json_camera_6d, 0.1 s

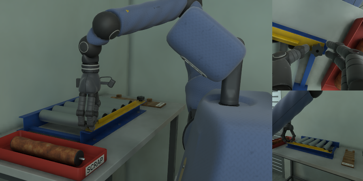R -160 110 1052, -2 98 21, -16 21 -97, 44, tips 0 -34 177, 15 33 178, -15 33 178. Base. Camera 416, 3 -98 -21
{"arm": {"position": [-0.160, 0.110, 1.052], "rotation": [0.987, 0.057, -0.148, -0.156, 0.207, -0.966], "gripper": 0.044, "thumb": [0.000, -0.034, 0.177], "index": [0.015, 0.033, 0.178], "middle": [-0.015, 0.033, 0.178]}, "base": [0.000, 0.000, 0.000]}

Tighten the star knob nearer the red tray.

{"arm": {"position": [-0.160, 0.109, 1.052], "rotation": [0.968, -0.030, 0.250, 0.250, 0.214, -0.944], "gripper": 0.044, "thumb": [0.000, -0.034, 0.177], "index": [0.015, 0.033, 0.178], "middle": [-0.015, 0.033, 0.178]}, "base": [0.000, 0.000, 0.000]}
